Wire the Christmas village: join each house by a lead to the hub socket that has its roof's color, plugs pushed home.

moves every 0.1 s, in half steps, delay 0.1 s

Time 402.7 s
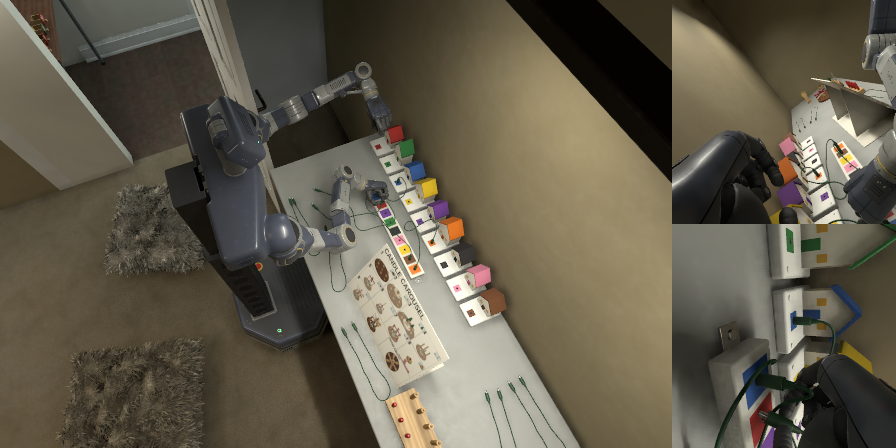C564 R538892468540574446577504563001t517534607i519556609m507545563r490543556l478541551e494840401 L532832511519587454467550580012t518472606i518435607m507456575r490459566l479461559e449817528

Ri501493496
hold
hold
hold
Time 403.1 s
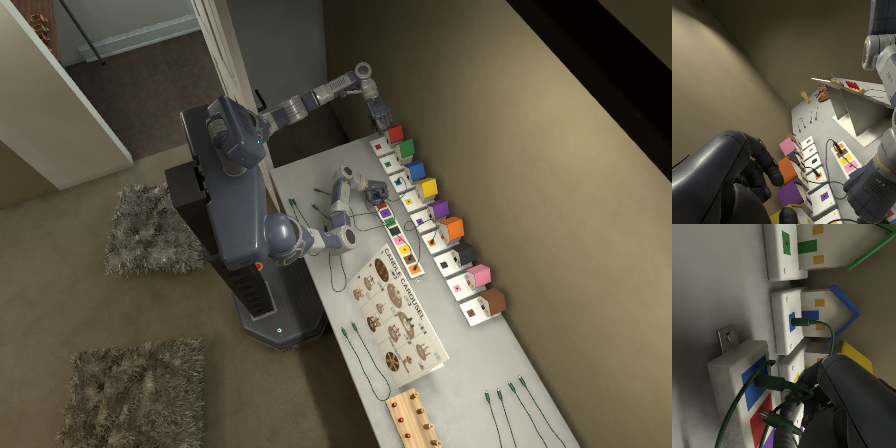C564 R538892468540574447577504564001t517534607i519556609m507545563r490543556l478541551e494840400 L532832511519587454467550580012t518472606i518435607m507456575r490459566l479461559e449817528

hold
R500502498488498497500
R502500498475498492500
R502500498469500488500
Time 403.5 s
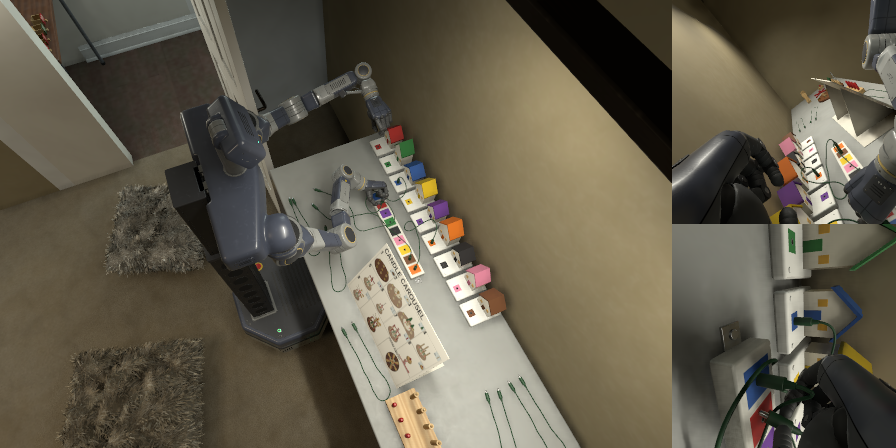C564 R538892467543568440577508564001t517534607i519556609m507545563r490543556l478541551e493838404 L532832511519587454467550580012t518472606i518435607m507456575r490459566l479461559e449817528

R504500498469502486500
R502496498479500492500
R500492498
R500488498
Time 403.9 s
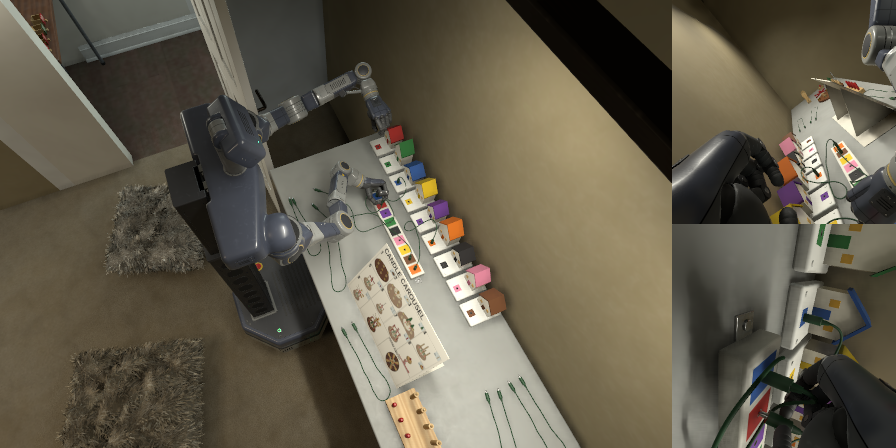C564 R539890467546555430577513562001t517534607i519556609m507545563r490543556l478541551e491835411 L532832511519586453467550580012t518472606i518435607m507456575r490459566l479461559e449817528

R500488496
hold
R500498498
hold
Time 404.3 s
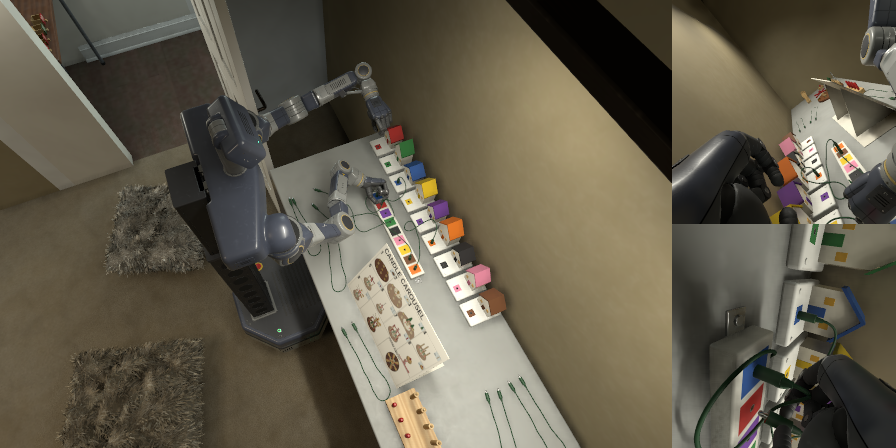C564 R539889467546556431577513562001t517534607i519556609m507545563r490543556l478541551e492835410 L532832511519587454467550580012t518472606i518435607m507456575r490459566l479461559e449817528

hold
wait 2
R498506498500502502500
R498508500502502502500
R498508500502502502500
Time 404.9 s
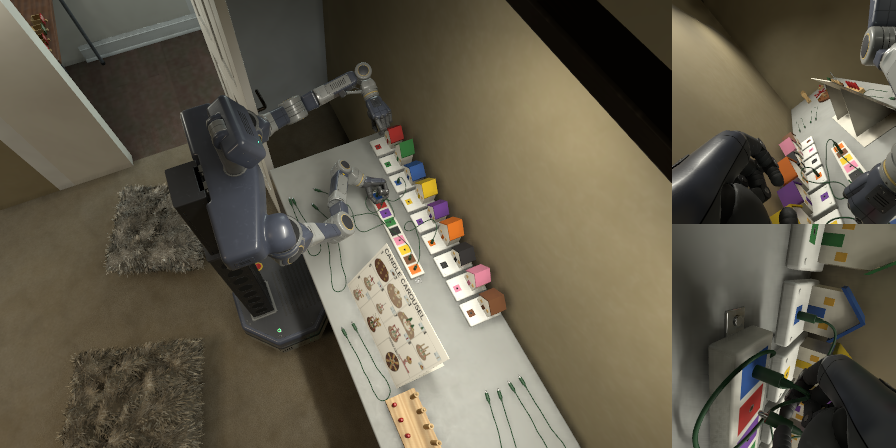C564 R539889467545556430578514561001t517534607i519556609m507545563r490543556l478541551e492835411 L532832511519587454467550580012t518472606i518435607m507456575r490459566l479461559e449817528

R498508498
hold
R498502498
hold
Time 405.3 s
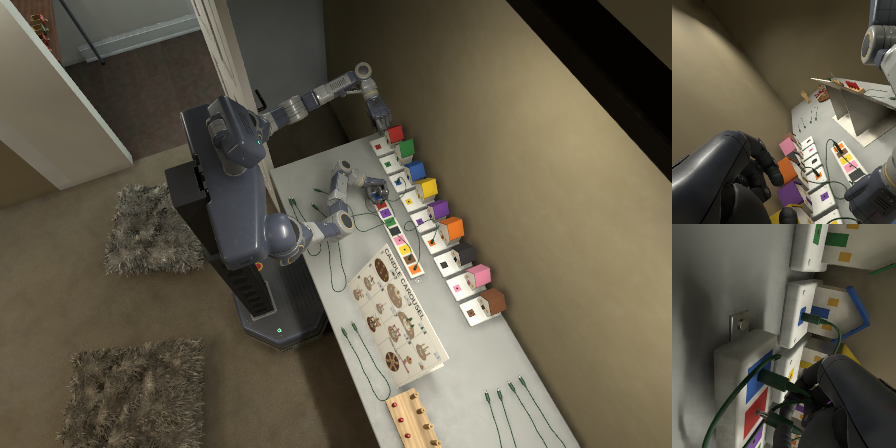C564 R539890467544557430578514561001t517534607i519556609m507545563r490543556l478541551e492835411 L532832511519587454467550580012t518472606i518435607m507456575r490459566l479461559e449817528

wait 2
R502504496
R506506494
R506508494
R502508496
R500508498
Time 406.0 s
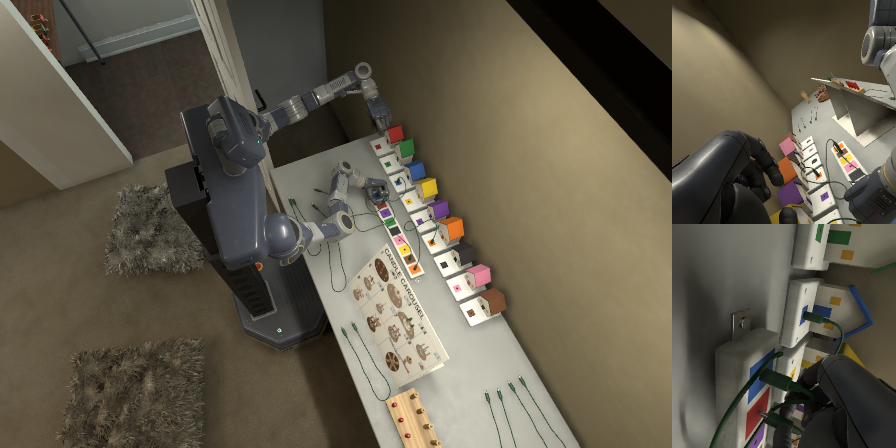C564 R540891466544557430578514561001t517534607i519556609m507545563r490543556l478541551e492835411 L532832511519587454467550580012t518472606i518435607m507456575r490459566l479461559e449817528

R498508498
Rt502507497
Rt502508497i501492495
Rt502509496i502491494
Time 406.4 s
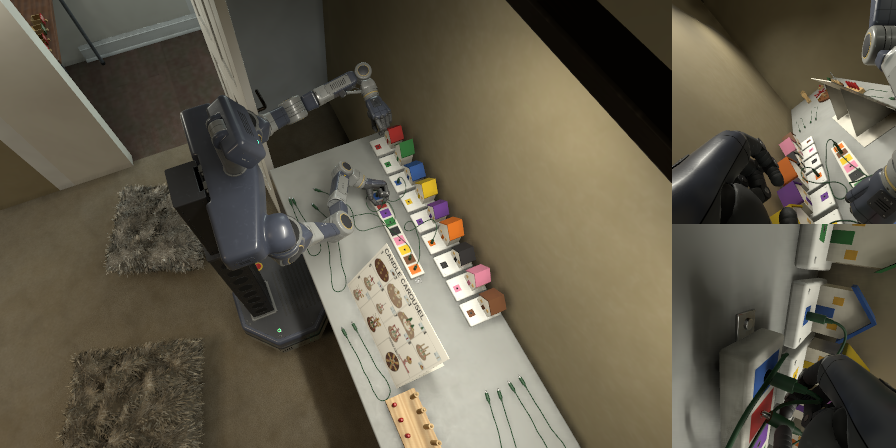C564 R539892466544557431578514561001t516534606i519556609m507545563r490543556l478541551e491835411 L532832511519587454467550580012t518472606i518435607m507456575r490459566l479461559e449817528

hold
R500502498502500500500
R496504498514500501500
R494502498526498502500
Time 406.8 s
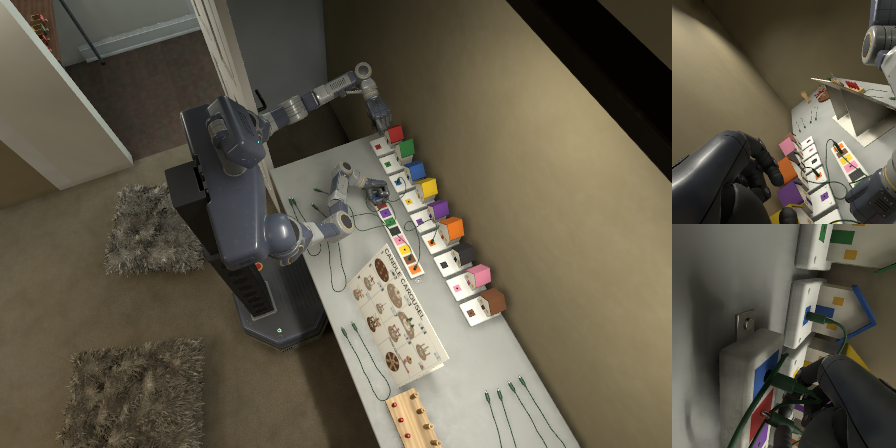C564 R539892467544558432578513561001t516534606i520556609m507545563r490543556l478541551e492836409 L532832511519587454467550580012t518472606i518435607m507456575r490459566l479461559e449817528

R494502498530498504500
R494502498530498504500
R496502498524498502500
R496502500516498501500e508506477
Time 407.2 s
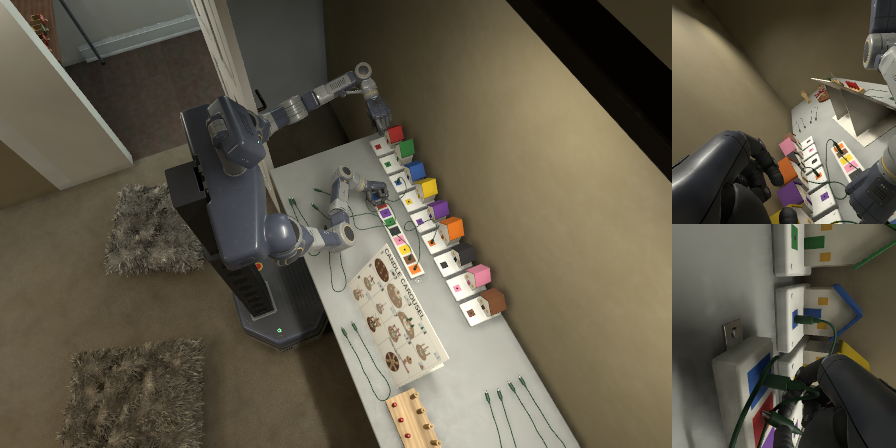C564 R538893467543573447577501564001t517534606i520556609m507545563r490543556l478541551e493841400 L532832511519587454467550580012t518472606i518435607m507456575r490459566l479461559e449817528

R498502500508500501500
hold
hold
hold
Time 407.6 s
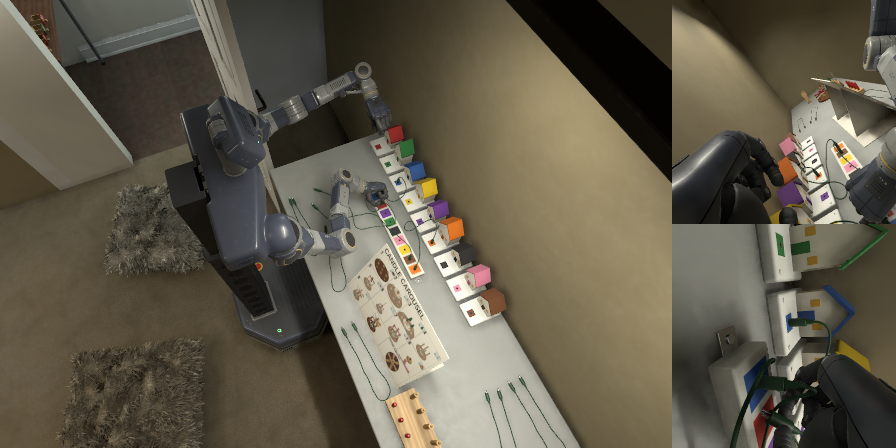C564 R538893468543576451577498564001t517534607i520556609m507545563r490543556l478541551e494841398 L532832511519587453467550580012t518472606i518435607m507456575r490459566l479461559e449817528

hold
hold
R502500496486500497500
R504498496470502496500
R504500498462502495500
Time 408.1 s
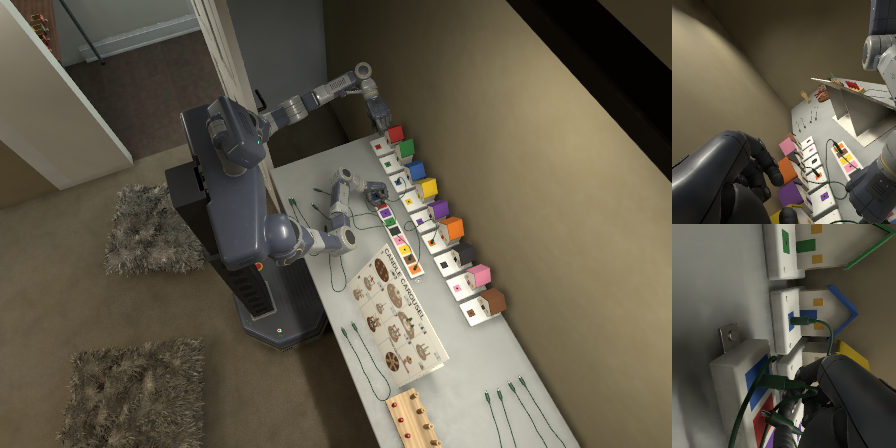C564 R539893467543569442577504563001t517534607i520556609m507545563r490543556l478541551e494839403 L532832511519587454467550580012t518472606i518435607m507456575r490459566l479461559e449817528

R504500498462502495500
R504496496478502498500
R502492496494500498500
R500488496
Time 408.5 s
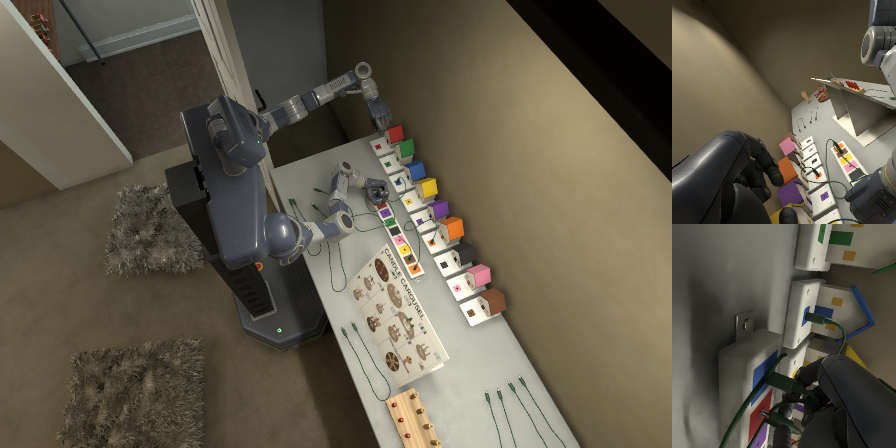C564 R539891467544557431578514561001t517534607i520556609m507545563r490543556l478541551e492835411 L532832511519586453467550580012t518472606i518435607m507456575r490459566l479461559e449817528

R498488498
R500494498500500500500
R500498500
hold
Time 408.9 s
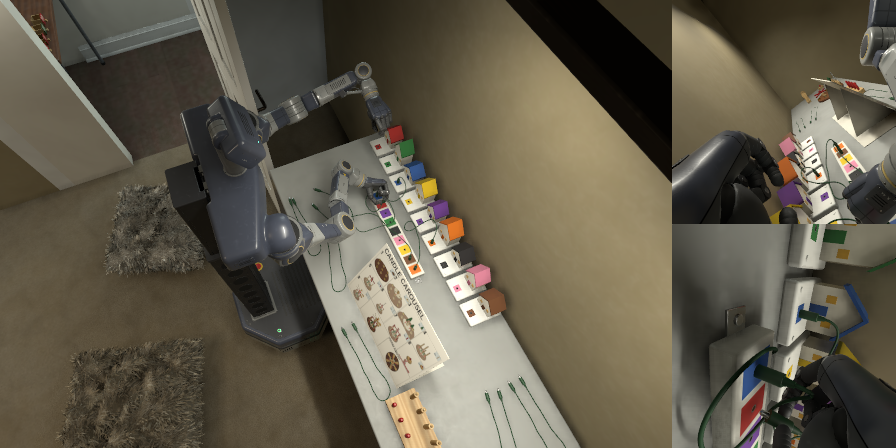C564 R540889466544557431578514561001t517534607i520556609m507545563r490543556l478541551e493835410 L532832511519587454467550580012t518472606i518435607m507456575r490459566l479461559e449817528

hold
hold
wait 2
R475482490
R448464482504500504500
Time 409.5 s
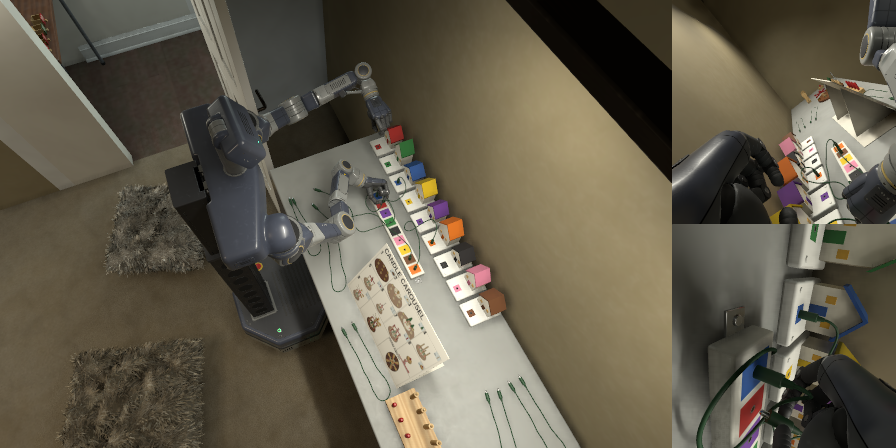C564 R539889466544557430578514561001t517534607i520556609m507545563r490543556l478541551e493836409 L532832511519587454467550580012t518472606i518435607m507456575r490459566l479461559e449817528

R417458488513498513500
R394462500524496522500
R385472515532494530500e490520477
R385486523537492535500
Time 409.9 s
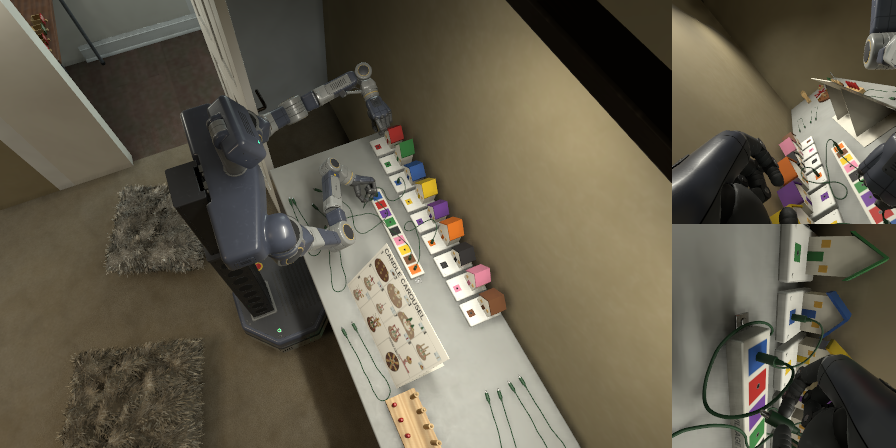C564 R519881466539570440575514565001t517534607i520556609m507545563r490543556l478541551e491841402 L532832511519587454467550580012t518472606i518435607m507456575r490459566l479461559e449817528

R390500530539492539500
R396508536541494541500
R399514540543496541500
R401516540545496541500
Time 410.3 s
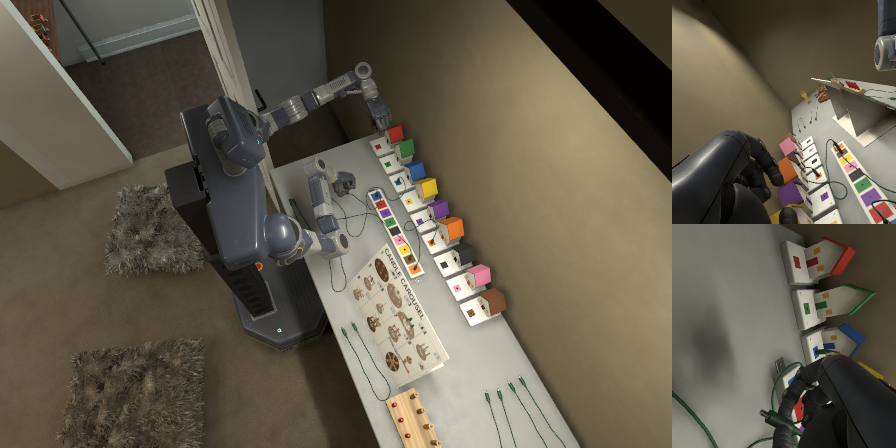C564 R495881475518593468567513574001t517534607i520556609m507545563r490543556l478541551e485847396 L532832511519586453467550580012t518472606i518435607m507456575r490459566l479461559e449817528

R401518540545496541500
R401520540543498541500
R401528540543498539500
R405536537543500539500
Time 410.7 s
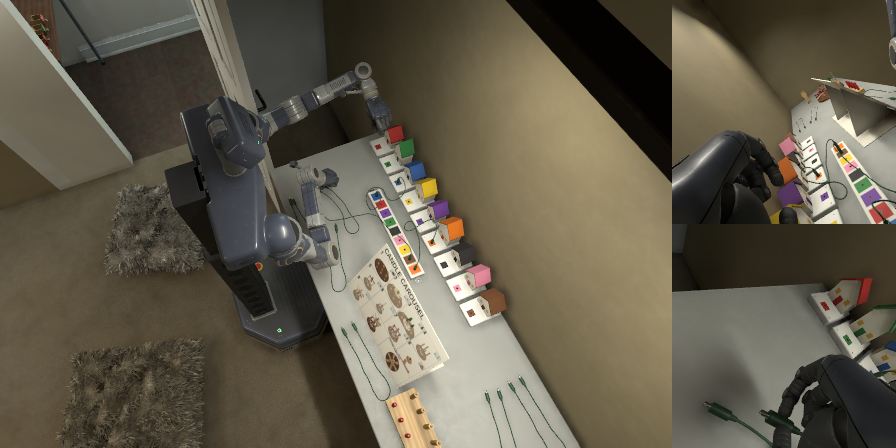C564 R472885486488599501562507578001t517534607i520556609m507545563r490543556l478541551e475854388 L532832511519587454467550580012t518472606i518435607m507456575r490459566l479461559e449817528

R412550535539500537500
R424558530535500531500
R451560518522500520500
R478552506511500509500
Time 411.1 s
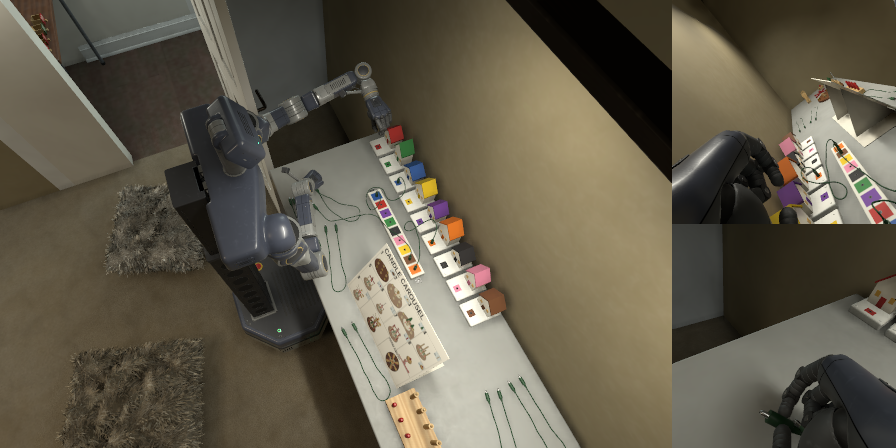C564 R454895495465590527561501579001t517534607i520556609m507545563r490543556l478541551e468857382 L532832511519587454467550580012t518472606i518435607m507456575r490459566l479461559e449817528

R496532500
hold
hold
hold
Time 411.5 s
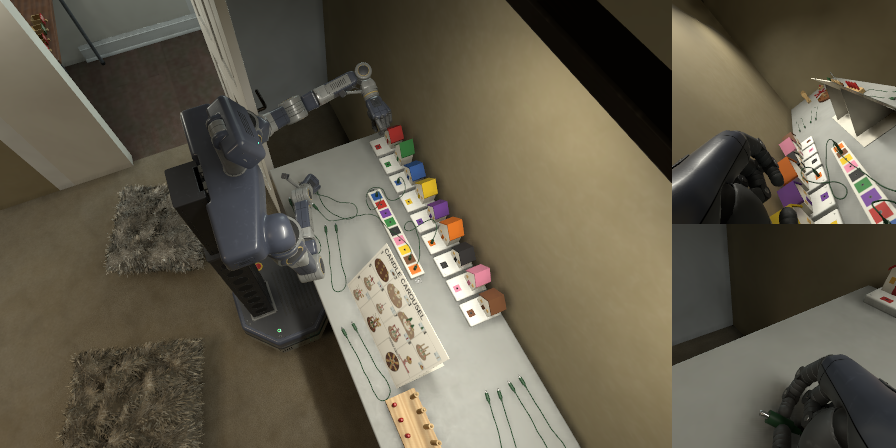C564 R452900496463588529561500579001t517534607i520555609m507545563r490543556l478541551e467857381 L532832511519587454467550580012t518472606i518435607m507456575r490459566l479461559e449817528

hold
hold
R500510498
R498516498
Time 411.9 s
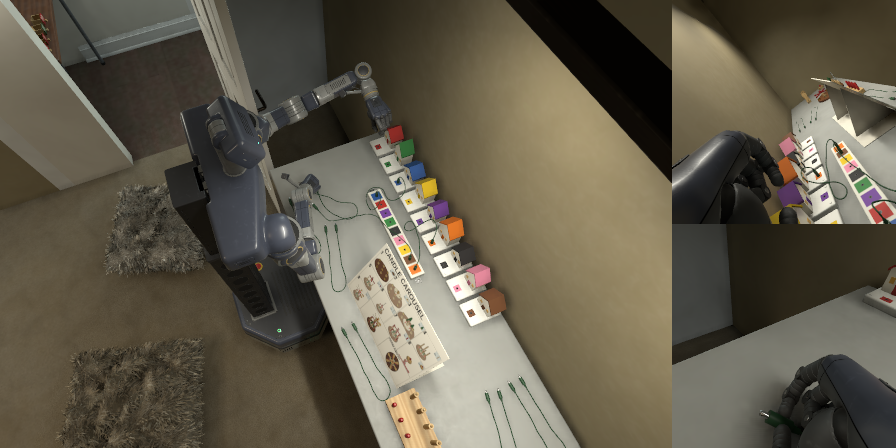C564 R453901496463588529561500579001t517534607i520555609m507545563r490543556l478541551e467857381 L532832511519587454467550580012t518472606i518435607m507456575r490459566l479461559e449817528

R498516498
R500512498
hold
hold
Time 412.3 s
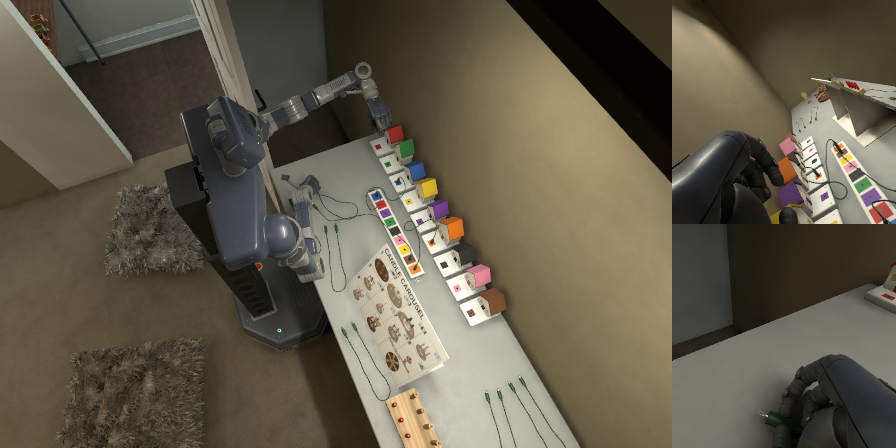C564 R452903496463588529561500579001t517534607i520555609m507545563r490543556l478541551e467857381 L532832511519587454467550580012t518472606i518435607m507456575r490459566l479461559e449817528

hold
R500502498
hold
hold
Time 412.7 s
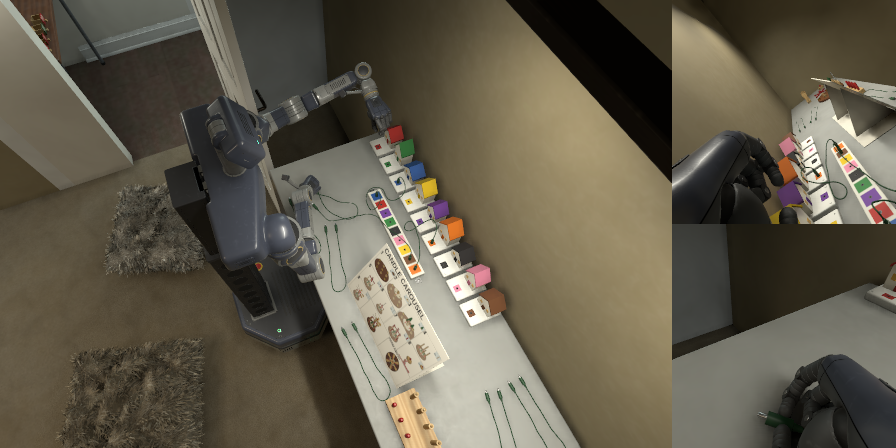C564 R453903496463588529561500579001t517534607i520555609m507545563r490543556l478541551e467857381 L532832511519587454467550580012t518472606i518435607m507456575r490459566l479461559e449817528

hold
hold
R500502498
hold
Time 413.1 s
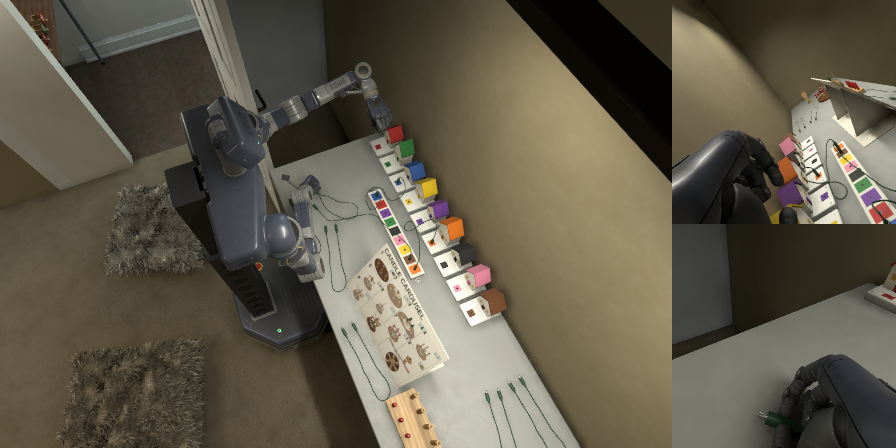C564 R453903496463588529561500579001t517534607i520555609m507545563r490543556l478541551e467857381 L532832511519587454467550580012t518472606i518435607m507456575r490459566l479461559e449817528

hold
R498502498
Rt501505498i500495498
Rt500501500i500499500
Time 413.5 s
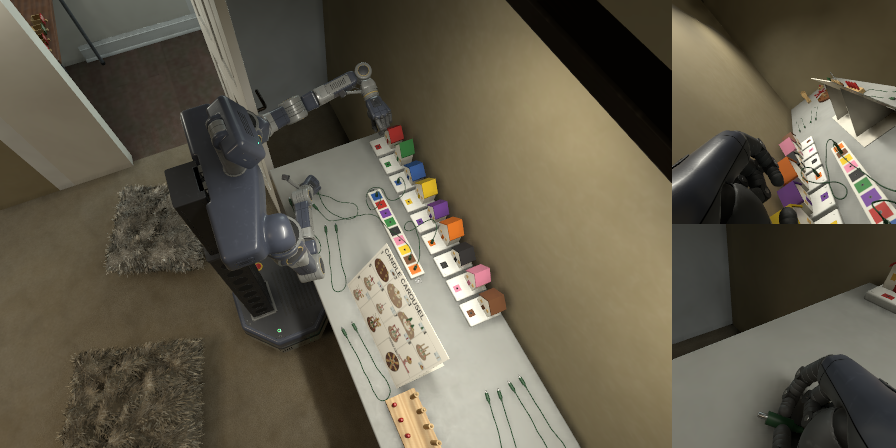C564 R453903496463588529561500579001t517534607i520555609m507545563r490543556l478541551e467857381 L532832511519587454467550580012t518472606i518435607m507456575r490459566l479461559e449817528

Rt500499500i500501500
Rt500497500i500503500
Rt500496500i500504499
Rt500493501i500509499m500500502r500499501l500499501
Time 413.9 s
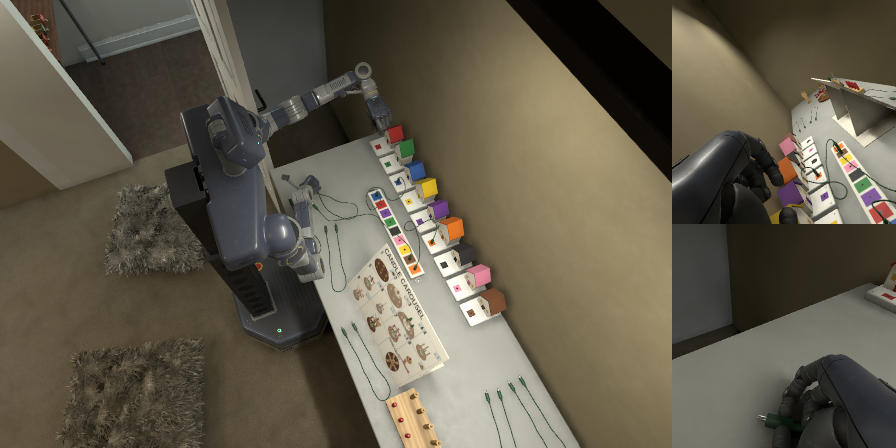C564 R453903496463588529561500579004t517532607i520557609m507545563r490543556l478541551e467857381 L532832511519587454467550580012t518472606i518435607m507456575r490459566l479461559e449817528

Rt500495500i498508499m500499505r500500503l501498503
Rt500498500m500498507r500499505l501498505
Rt500501499i498502500m500499508r500497505
Ri499500500r500498506
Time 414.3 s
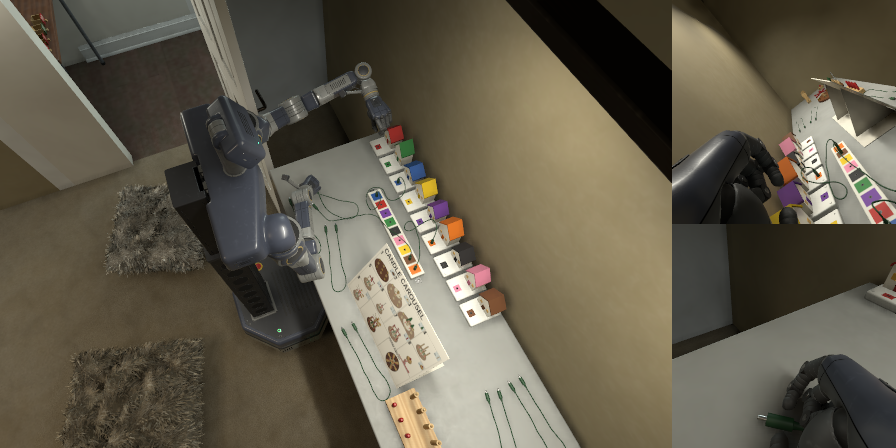C564 R453903496463588529561500579013t517527607i519566608m507543569r490542560l479539555e467857381 L532832511519587454467550580012t518472606i518435607m507456575r490459566l479461559e449817528

Rm499500504r500500503l500500502
Rr500501503l500500502
R500496498r500500502
R504482496l500500502
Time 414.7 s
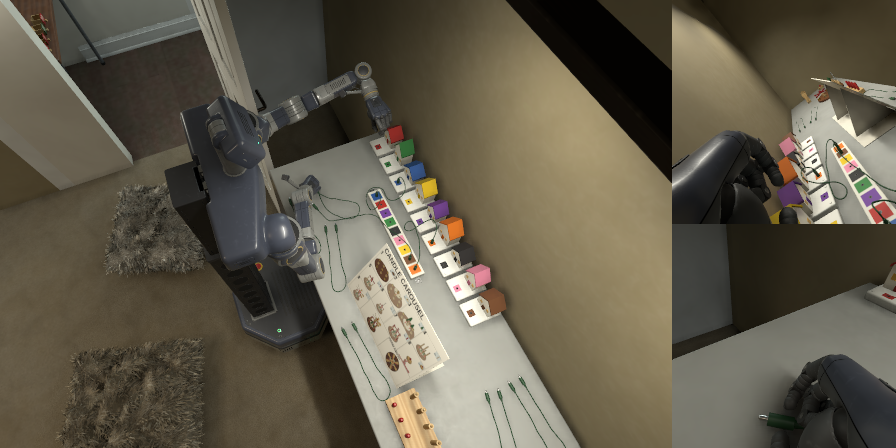C564 R453903496463588529561500579011t517528606i518566608m506543574r490541564l478539557e467857381 L532832511519587454467550580012t518472606i518435607m507456575r490459566l479461559e449817528

R509466489
R519448483
R524442478r500500501l501500501
R528448478
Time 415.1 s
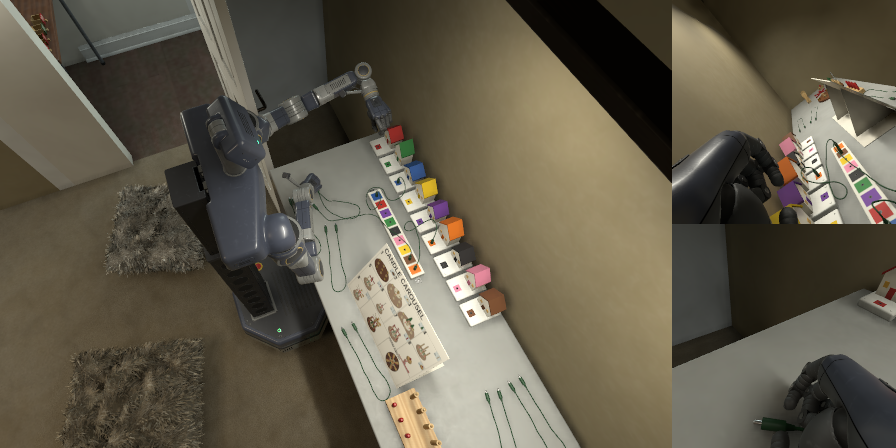C564 R456893493463588529561500579011t517528606i518566608m506543574r490541565l478539559e465858378 L532832511519586453467550580012t518472606i518435607m507456575r490459566l479461559e449817528

R524456478
R521460482
R513470487
R506486494
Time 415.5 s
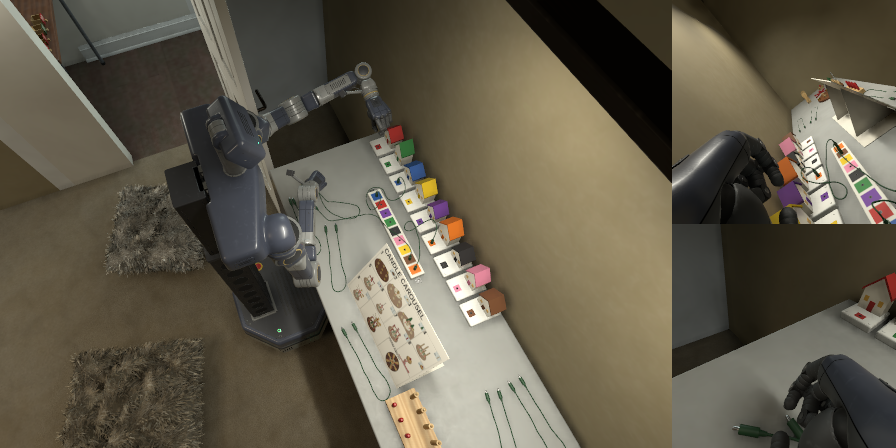C564 R461884489463588529561500579011t517528606i518566608m506543574r490541566l479539560e464858376 L532832511519587453467550580012t518472606i518435607m507456575r490459566l479461559e449817528

hold
R500502498
hold
R502498494500506500500
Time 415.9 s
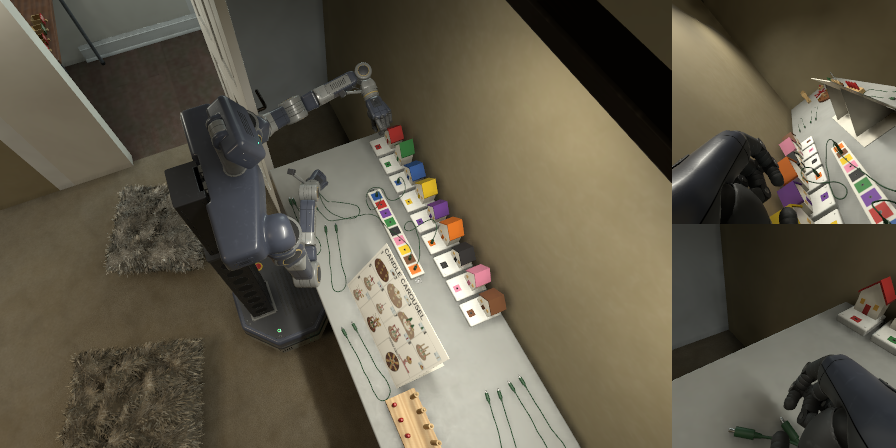C564 R461883489463588529561500579011t517528606i518566608m506543574r490541566l479539560e464858376 L532832511519587454467550580012t518472606i518435607m507456575r490459566l479461559e449817528

R511492485500522500500
R518488477500538500500
R526482468500550500500
R529482466500558500500
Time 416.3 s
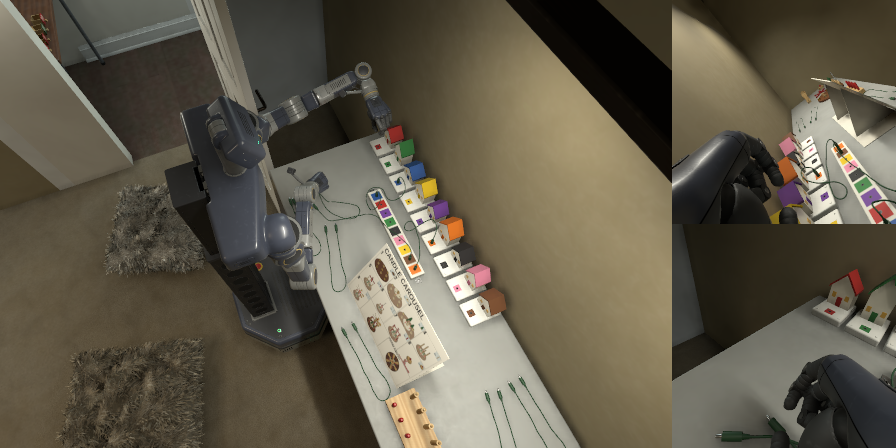C564 R465880485471588537579500561011t517528606i518566608m506543574r490541566l479539560e460859373 L532832511519587454467550580012t518472606i518435607m507456575r490459566l479461559e449817528

R530490470500560500500
R525504480500550498500
R512522495500530498500
R502530504500514500500
